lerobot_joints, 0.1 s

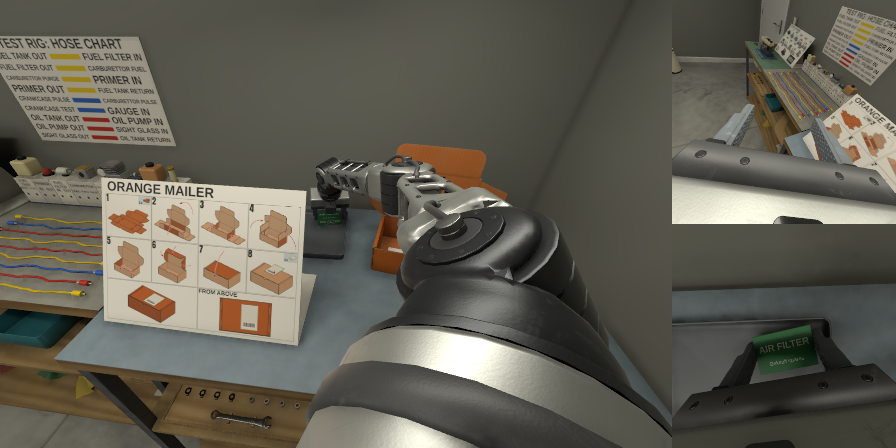R joints 52 65 -62 39 72 -52 34, 445 -711 882, 23 -35 -91, -84 -55 0, 74. L joints 55 12 -45 125 4 -100 45, 503 33 1212, 93 -16 -34, -17 -99 1, 80. Torso joints 480. Base. Head -62 36. Camera 81 -77 1369, 38 -72 -58, -88 -47 0
{"right_j1.pos": 51.9, "right_j2.pos": 65.1, "right_j3.pos": -62.2, "right_j4.pos": 39.1, "right_j5.pos": 71.7, "right_j6.pos": -52.1, "right_j7.pos": 34.2, "right_grip.pos": 67, "left_j1.pos": 55.5, "left_j2.pos": 11.8, "left_j3.pos": -45.3, "left_j4.pos": 124.7, "left_j5.pos": 4.4, "left_j6.pos": -99.6, "left_j7.pos": 44.6, "left_grip.pos": 72, "t1.pos": 479.9, "forward.pos": 0.0, "left.pos": 0.0, "turn_left.pos": 0.0, "pan.pos": -61.8, "tilt.pos": 35.6}

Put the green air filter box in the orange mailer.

{"right_j1.pos": 52.0, "right_j2.pos": 65.6, "right_j3.pos": -62.1, "right_j4.pos": 39.9, "right_j5.pos": 71.5, "right_j6.pos": -52.5, "right_j7.pos": 34.5, "right_grip.pos": 60, "left_j1.pos": 55.4, "left_j2.pos": 11.8, "left_j3.pos": -45.3, "left_j4.pos": 124.7, "left_j5.pos": 4.4, "left_j6.pos": -99.6, "left_j7.pos": 44.6, "left_grip.pos": 72, "t1.pos": 480.0, "forward.pos": -0.1, "left.pos": 0.0, "turn_left.pos": 0.0, "pan.pos": -61.7, "tilt.pos": 35.6}
